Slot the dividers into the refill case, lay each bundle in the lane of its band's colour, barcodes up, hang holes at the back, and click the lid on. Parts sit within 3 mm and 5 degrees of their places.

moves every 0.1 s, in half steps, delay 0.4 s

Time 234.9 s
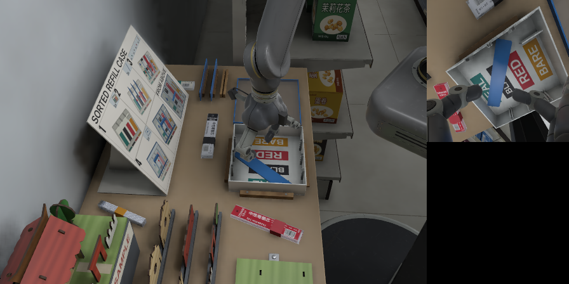C545 R521700443499600501567500574048t500462662i530620661m500534660r470622659e560544471

R500508500i500505496
R500508500t500500499i500504496r500503497
R500508500i500502498
R502508501
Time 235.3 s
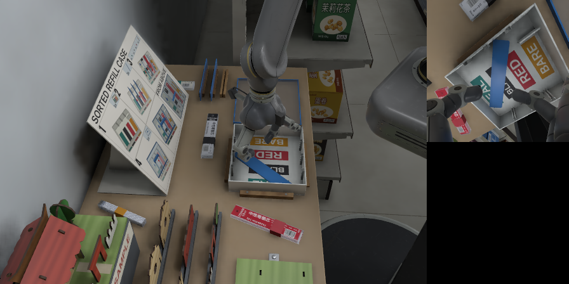C545 R520701443500600499572500570047t500463659i530620661m500533660r470621660e559546472

R502508501
R500508500r500503497
R500508500
R500508500
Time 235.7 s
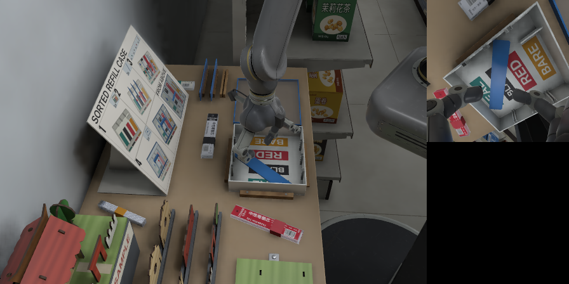C545 R520703443500600499571500570046t500464658i530624657m500533660r470621660e558547472

R500508500r500503497
R500508500
R500506500r500503497
R500504500r500506494
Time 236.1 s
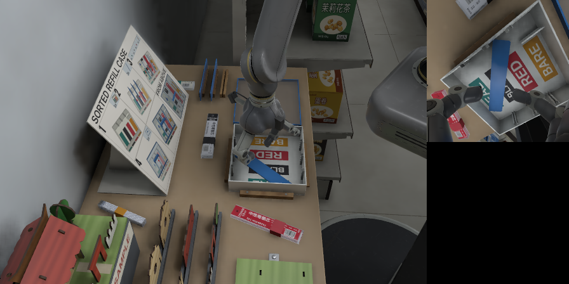C545 R520705444500600499571500570046t500464658i530625657m500533660r470620661e557548472

hold
R500502500
hold
hold
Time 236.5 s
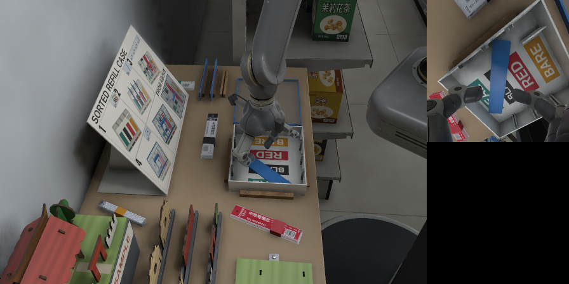C545 R520707444500600499571500570046t500464658i530625657m500533660r470618663e555549471

hold
R500502500
R500508500501502498500
R501516498
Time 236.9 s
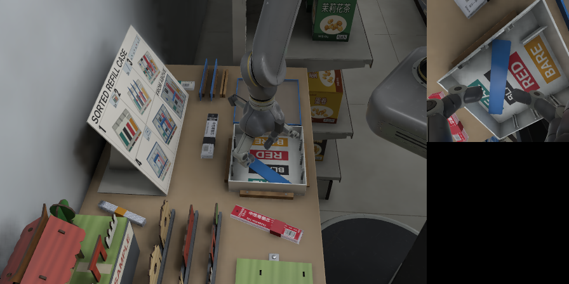C545 R520707444500600499571500570046t500464658i530625657m500533660r470619662e555549471

R499522497502502501500
R498526499
R500528500500502500500
R502528501
R500526500
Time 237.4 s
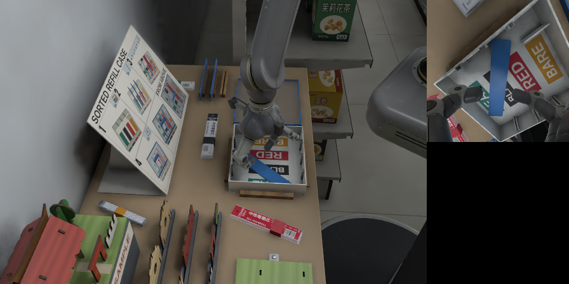C545 R520710443501600500572500569046t500464658i530625657m500533660r470619662e553551471

R501522498
R502518501
R501514503
R501512503r500506494
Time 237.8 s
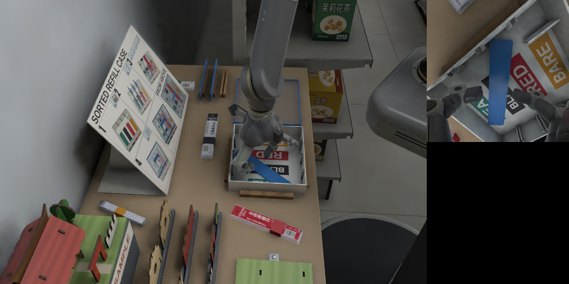C545 R520716443501600500573500568046t500464658i530625657m500533660r470619662e548555468

R502508501
Rr500506495
Rr500501500
R500500500
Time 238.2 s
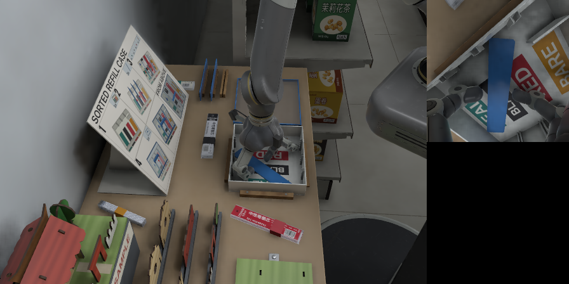C545 R520720444500600500573500568046t500464658i530625657m500533660r470619662e545558467

Rr500501499
Rr500505495
Rt500503500m500496501r500505496
Rt500504500
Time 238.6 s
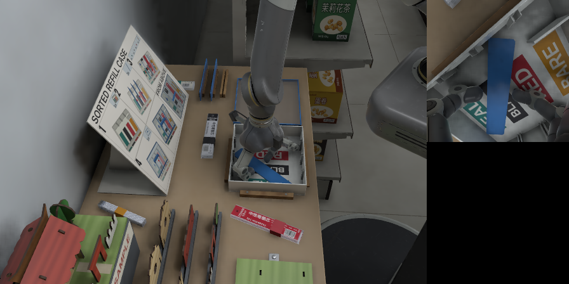C545 R520721444500600500573500568046t500464658i530625657m500533660r470621661e544558466

Rm500495500
R502502501t500506500m500495500r500501499
Rt500506500m500495500
Rm500495500
Rm500501500
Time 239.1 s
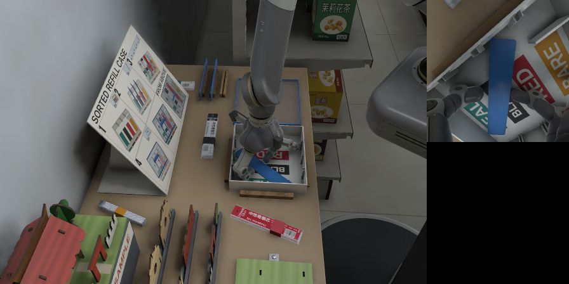C545 R520721443500600500573500568042t500465658i530625657m500531660r470624658e544558466

Rt500503500m500501500
Rt500503500
Rt500503500
Rt500503500
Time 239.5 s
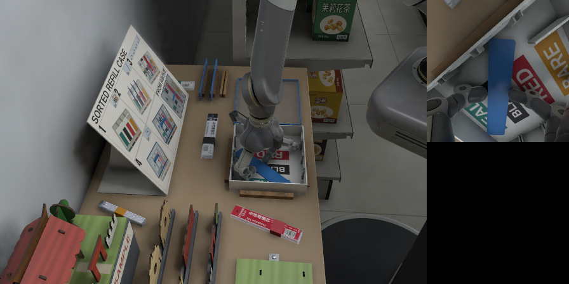C545 R521721444500600500573499568032t500471658i530625657m500527660r470623658e544558466

Rt500503500
Rt500500499i500499501m500497499r500499500
Rt500501498i500493506m500494498r500494505
R500500500r500493506
R500492500i500492506r500492506
R502484501i500492506r500492506
R502480501i500492506r500492506
R500482500i500492505r500492505
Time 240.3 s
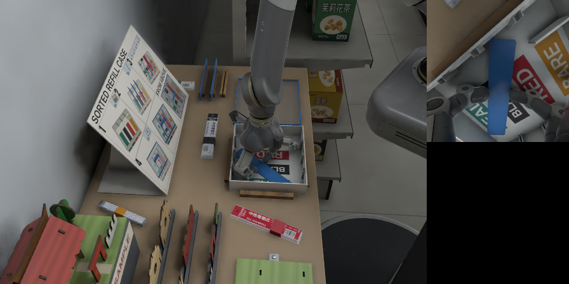C545 R521721444500600500573500568030t500474658i530623658m500527660r470622659e544558466

R500482500t500503499i500492505r500492505
R500482500i500493504r500492505
R502482501i500493504r500493504
R503482502
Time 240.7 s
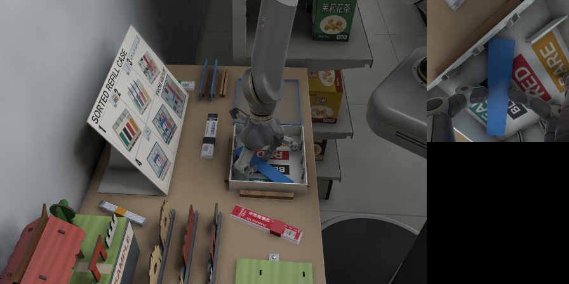C545 R521718444500600500573500568030t500473658i530613666m500527660r470613666e546556467

R503478502
R503474502
R502472504
R502470504
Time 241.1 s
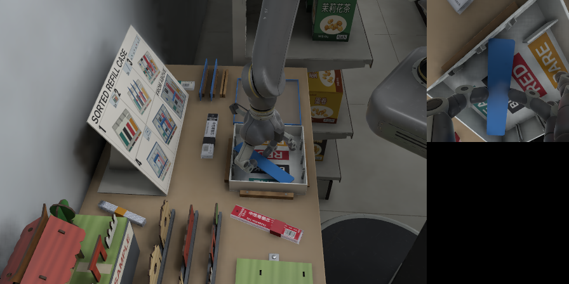C545 R521714444500600500573500568030t500473658i530604671m500527660r470603672e549553468

R503472502
R503478502
R502488501
hold
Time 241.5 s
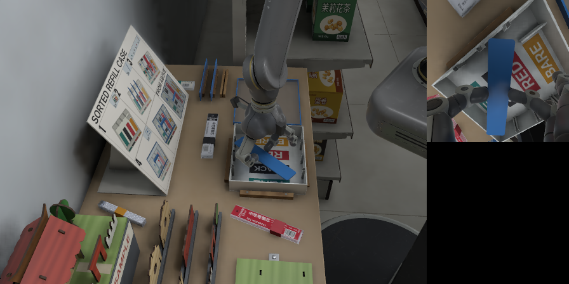C545 R521708444500600500573500568030t500473658i530601673m500527660r470601673e554549470

hold
R498500503500494500500
R496498507500484500500
R493498515500470500500
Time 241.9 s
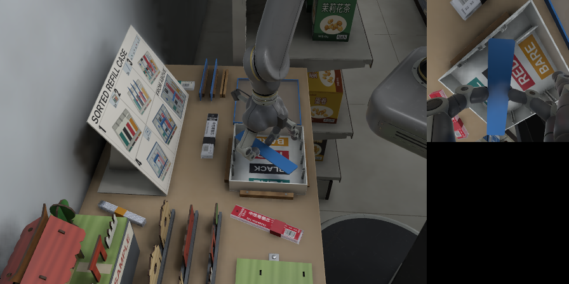C545 R522704445500600500573500568030t500473658i530601673m500527660r470601673e558546471

R490500520500458500500
R489500524500452500500
R488500526500450500500
R486500525499448502500
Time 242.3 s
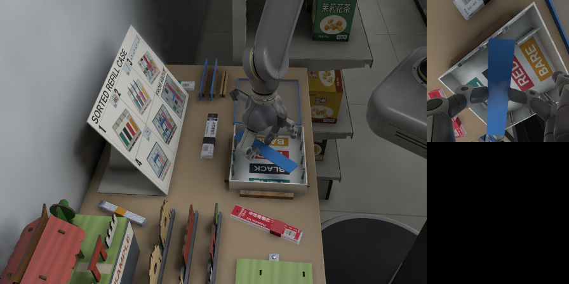C545 R521703445500600500569500572030t500473658i530601673m500527660r470601673e558547473

R486498525499448502500
R488498526500448500500
R488498526500448500500
R488500526500448500500
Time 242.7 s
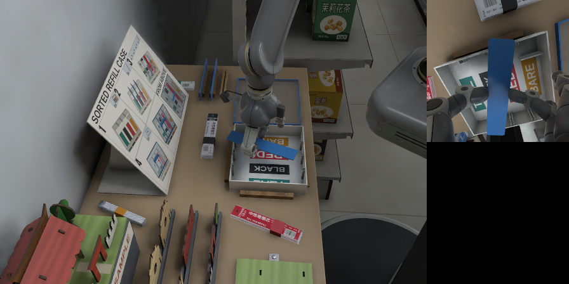C545 R519703450500600501540499592030t500473658i530601673m500527660r470601673e561550481

R488500526500448500500
R486500525500448500500
R486498525500448500500
R489500524500450500500
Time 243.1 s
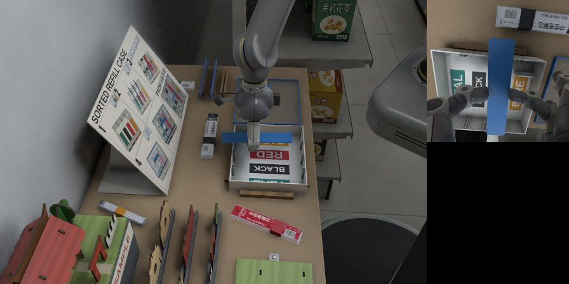C545 R516703456500600500500500600030t500473658i530601673m500527660r470601673e565555490

R490502522500454500500
R493508515500468500500
R495514508500482500500
R498518503500492500500
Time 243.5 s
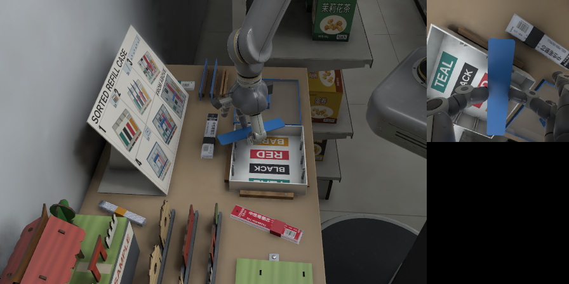C545 R513703461500600500460500592030t500473658i530601673m500527660r470601673e568560498

R500520500
R500520500
R500518500
R500512500
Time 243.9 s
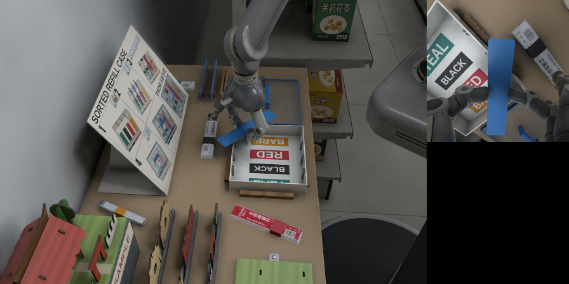C545 R512705465500600500438500579030t500473658i530601673m500527660r470601673e570565503

R500506500
hold
R500500500500498500500
hold
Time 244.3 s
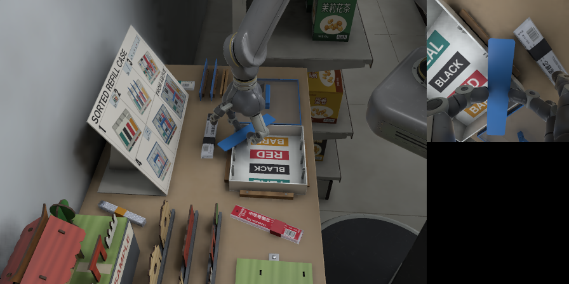C545 R511709465500600500437500578030t500473658i530601673m500527660r470601673e568568503

hold
R500500500t500502499i500499500m500497499
R500502500t500501500m500499500
Rt500499500i500501500m500501500
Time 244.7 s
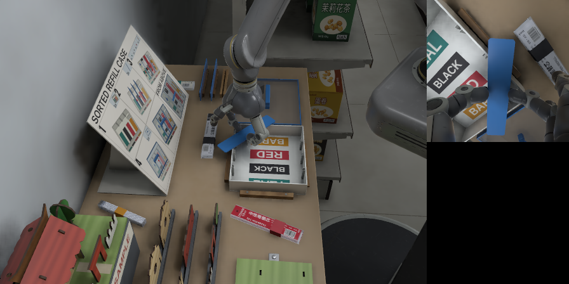C545 R511710465500600500437500578030t500473658i530601673m500527660r470601673e567569504

R500496500t500497500i500501500m500502500
R500480500t500496500m500504500
R500464500t500491501i500509494m500507501r500510494
R501458498i500516490m500506500r500515490
R503458499t500494500i500516489r500516489e523476498
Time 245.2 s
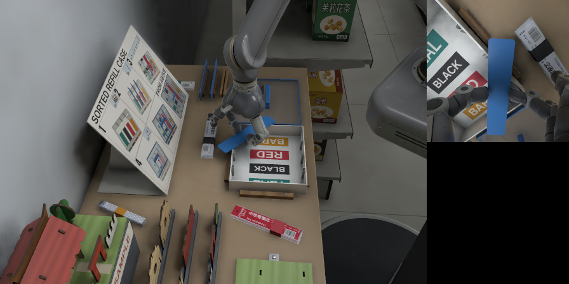C545 R511710465500600500437500577030t500473658i530601673m500527660r470601673e567569504

R502458501i500513490r500512491e523478498
R499458502i500508493r500508494e520474494
R500458500i500506495r500505496e520474494
R500460500r500504497e520478494
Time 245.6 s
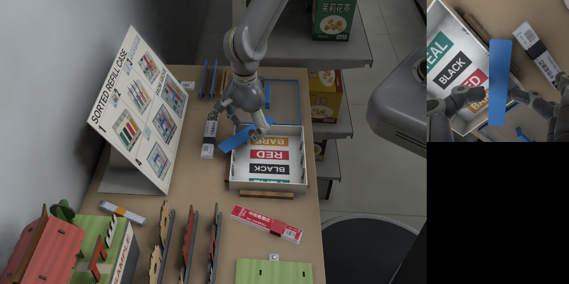C545 R511704465500600500437500578043t500466658i530609669m500533660r470608669e570564503

R500476500i500502498r500504498e513488499
R500492500r500503498
hold
hold
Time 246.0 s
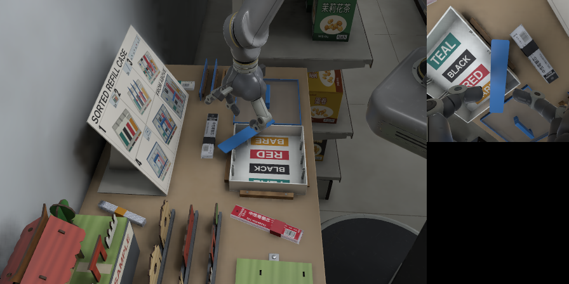C545 R511694465500600500437500577047t500464658i530622659m500534660r470621660e575559502

hold
Rt500493507i500496504m500506506r500498502
Rt500477518i500485512m500524517r500488509
Rt500459519i500477516m500543518r500477515
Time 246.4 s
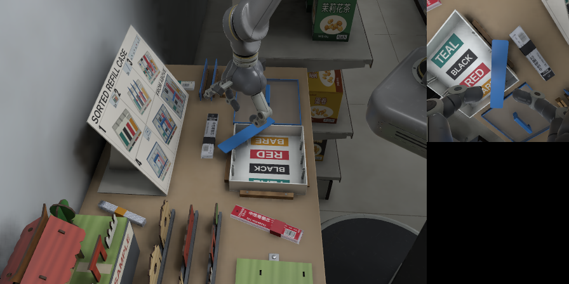C545 R511691465500600500437500578047t500464658i530624657m500534660r470624658e577557501

Rt500453512i500473517m500547511r500478514
Rt500464502i500479511
Ri500487506r500498500
Rm500504499
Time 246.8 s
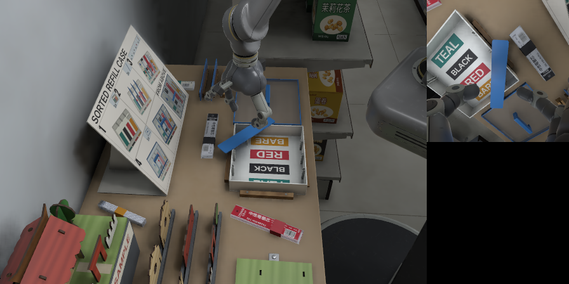C545 R511691465500600500437500578075t500451670i530616664m500550672r470614666e577557501

Rr500504497
Rt500502499i500495500m500497499r500496498
R501500498502500501500t500511500i500487501m500488500r500488498
R503500499t500511500i500488500m500488500
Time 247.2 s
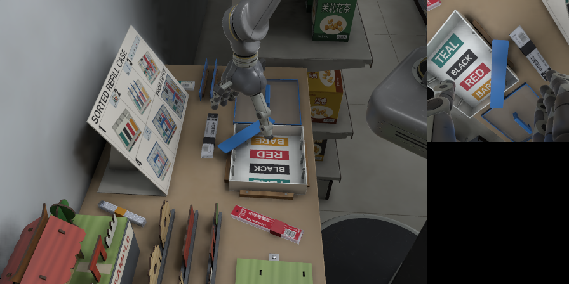C545 R511691465500600500437500577152t500409677i530592677m500590679r470591680e577557501

R503502499503500502500t500510500i500489500m500489500
R506504499505500503500t500508499i500490499m500489499r500492498
R507504497506500506500t500506500i500489500m500489500r500490500
R506502499506500506500t500506499i500489500m500489500r500489500
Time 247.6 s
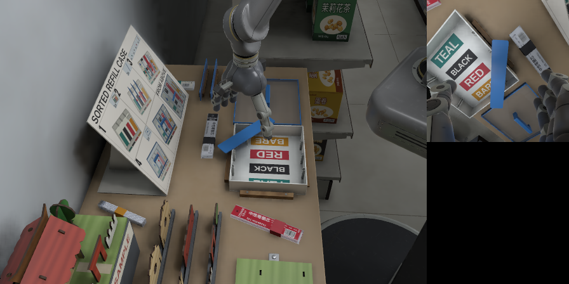C545 R512691465500600500437500577143t500415677i530582679m500582678r470580680e577557501

R506502499507500504500t500507499i500488500m500488500r500488500
R504504498507500504500t500508499i500488500m500488500r500488500
R506504499505500503500t500508500i500488500m500488500r500488500
R506502499504500505500t500509500i500488500m500488500r500488500
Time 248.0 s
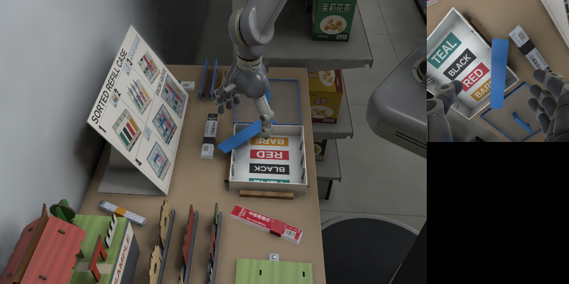C545 R513692465497600504437495577120t500424676i530569678m500568678r470570678e576555499

R506502499506500506500t500510500i500488500m500488500r500488500
R507504497507500504500t500510500i500488500m500488500r500488500
R505504496507500504500t500511500i500488500m500488500r500488500
R506504499507500504500t500511500i500488500m500488500r500488500
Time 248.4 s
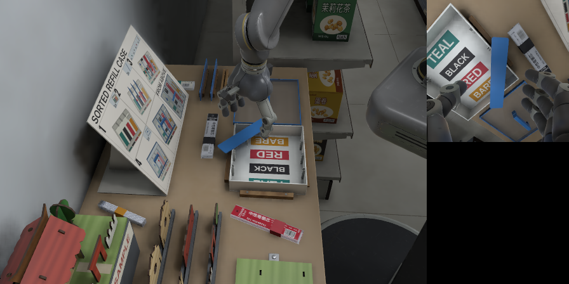C545 R514693465494599508437490577098t500433676i530554678m500554678r470556678e575553496

R506502499504500505500t500510500i500488500m500488500r500488500
R506502499504500505500t500512500i500488500m500488500r500488500
R507504500507500504500t500512500i500488500m500488500r500488500
R506504499507500504500t500512500i500495500m500495500r500494500
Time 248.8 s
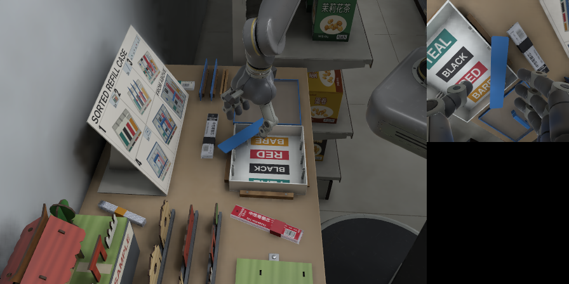C545 R515694464490599513438484576073t500444676i530540678m500540678r470542678e574550493

R504504498507500504500t500512500i500495500m500496500r500495500
R506504499505500503500t500512500m500498500r500496500
R506502499504500505500t500512500
R507502497506500506500t500502500i500498500m500498500
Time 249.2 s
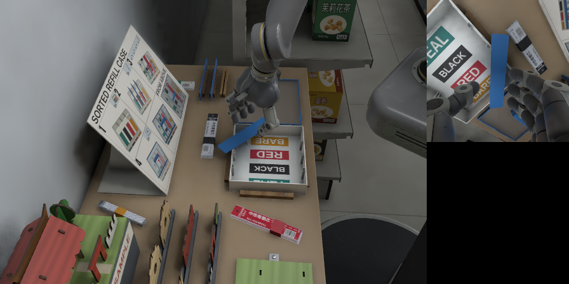C545 R516694464486598517438478576046t500456676i530526678m500526678r470528678e573549491

R507504497507500504500t500505498i500496499m500496499r500496499
R506504499507500504500t500502500i500500499m500499500r500499500
R506504499507502504500t500506498i500498499m500498499r500498499
R507504497505502503500t500510498i500497499m500497499r500496499
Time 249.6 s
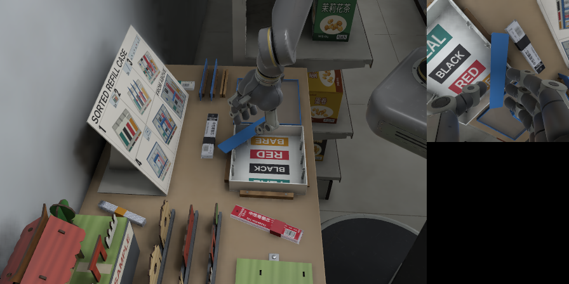C545 R517695464483596520439473575030t500470676i530523678m500523678r470524678e571548489

R506504499505500503500t500499500i500501500m500501500r500501500
R506504499507498504500t500502500i500500501m500499500r500499500
R506504499507500504500t500498502i500503501m500503501r500503501
R506504499506500506500
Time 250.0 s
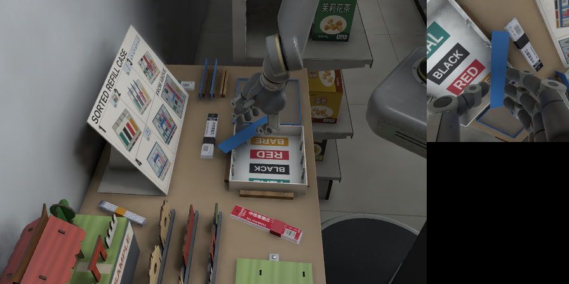C545 R518696463480595525441468574024t500473675i530521677m500521678r470521678e569548487

R506504499506500506500
R506504499505500503500
R506504499505500503500
R504504498507500504500
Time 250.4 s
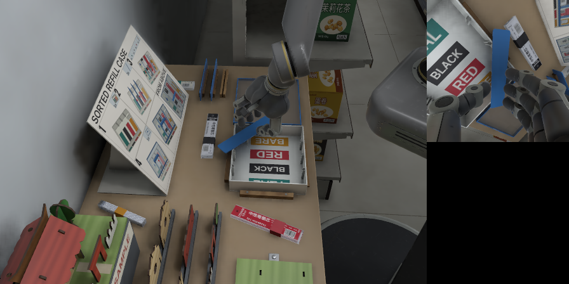C545 R519697463477593529442463572023t500475675i530522678m500521678r470521678e567549486

R506504499507500504500
R507504497506500506500
R507506497506500506500
R504508498508500505500
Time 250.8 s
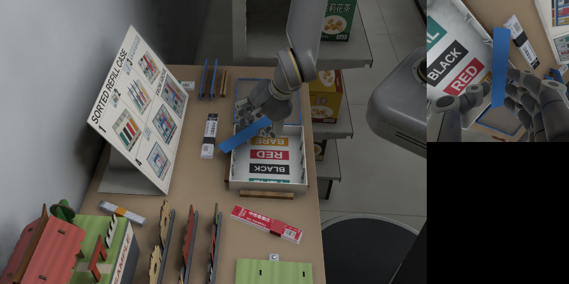C545 R520698463474591533443458571025t500474676i530523678m500523678r470522678e565550485

R501512498510500507500
R502516497510500507500
R504516498509500508500
R504516498511500509500
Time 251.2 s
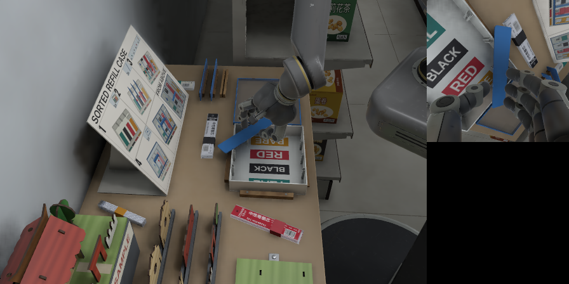C545 R521699463470588537445452568025t500474676i530523678m500523678r470523678e561552484

R502516497511500509500
R503516495510500507500
R503516495510500507500e462540485
R502516497511500509500
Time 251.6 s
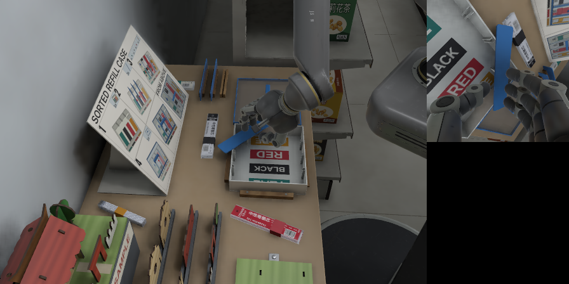C545 R522702463465583543448444565025t500474676i530523678m500523678r470523678e554558482

R501518498511500509500
R501516498510500507500
R500514500508500505500
R498510503507500507500
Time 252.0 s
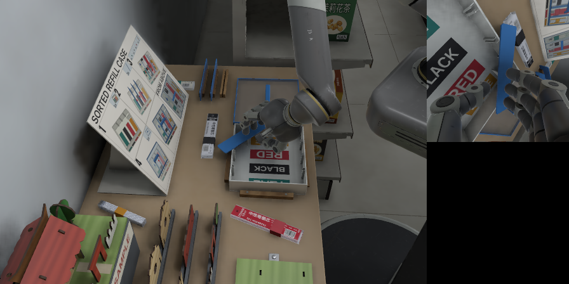C545 R522705462460577549451437560025t500474676i530523678m500523678r470523678e546566478

R493506510
R491502513
R489500517
R486500517
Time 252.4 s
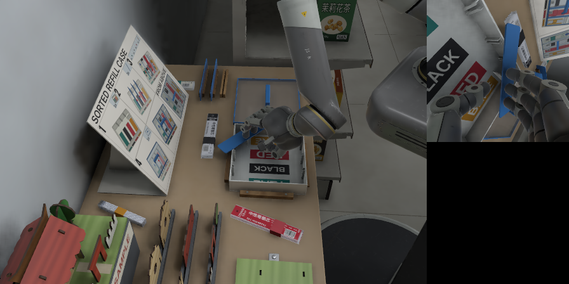C545 R522709462456572554455430556025t500474676i530523678m500523678r470523678e538573473

R487500516
R489498514e510498514
R491498511e509498513
R496500507e506500506
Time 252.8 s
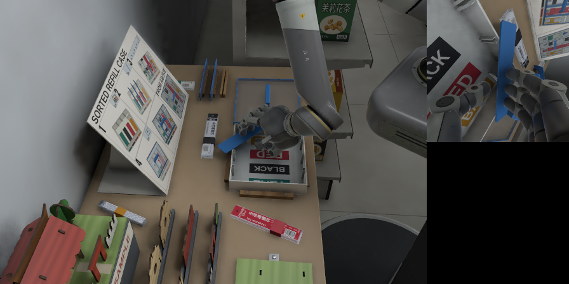C545 R520709465455570555456429555025t500474676i530523678m500523678r470523678e538575474

R498500503e502500501
hold
hold
hold
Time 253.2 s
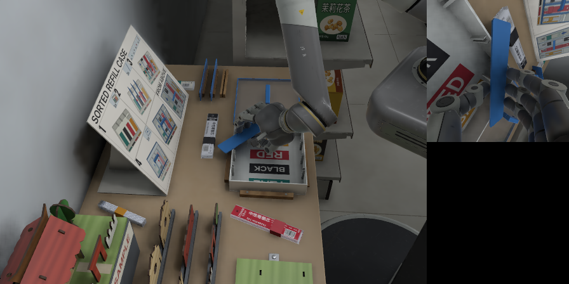C545 R517709467455570555456429555025t500474676i530523678m500523678r470523678e540574476

Rt500506500i500495500m500495500r500495500
R500498500
R502494501t500506500i500495500m500495500r500495500
R502492501t500506500i500495500m500495500r500495500
R500492500t500506500i500495500m500495500r500495500
R500490500t500506500i500495500m500495500r500495500
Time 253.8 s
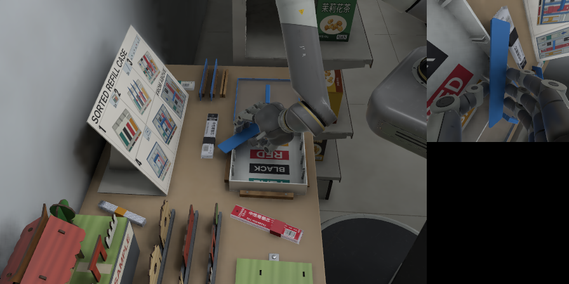C545 R517709468455570555456429555023t500475676i530522678m500522678r470522678e540574477

R500490500t500506500i500495500m500495500r500495500
R500490500t500506500i500495500m500495500r500495500
R498492499t500501500i500495500m500495500r500494500
R498490499t500503498i500498499m500498499r500498499
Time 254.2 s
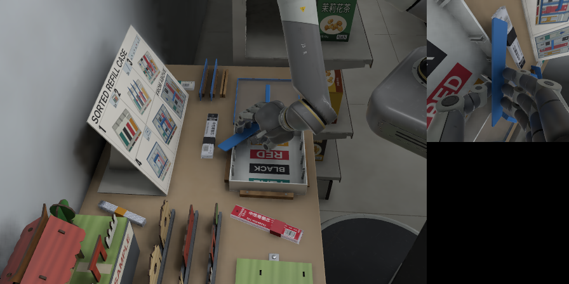C545 R517708468455571555456429555010t500482676i530516678m500516678r470515678e541572476

R500478500494500494500t500508496i500496498m500496498r500496498
R502464501486502489500t500514494i500495497m500495497r500495497e559436526
R501456506480502483500t500515494i500494497m500494497r500493497
R500458504475500479500t500514494i500493497m500493497
